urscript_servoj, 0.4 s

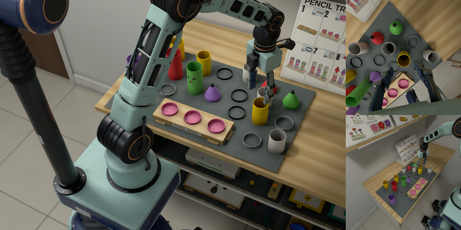R joints 15 29 -8 101 5 51 5, 488 -178 153, -1 1 -100, -50 -87 0, 68. Torso joints 339. Base. Camera -486 -511 1189, 55 38 -74, 50 -86 -8
servoj([0.2701, 0.5107, -0.1315, 1.7581, 0.0848, 0.8949, 0.0837])
rq_move(130)
set_torso([0.339])
set_base([0.000, 0.000, 0.0000])

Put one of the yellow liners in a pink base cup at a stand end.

servoj([0.2754, 0.5328, -0.1312, 1.7538, 0.0869, 0.8689, 0.0790])
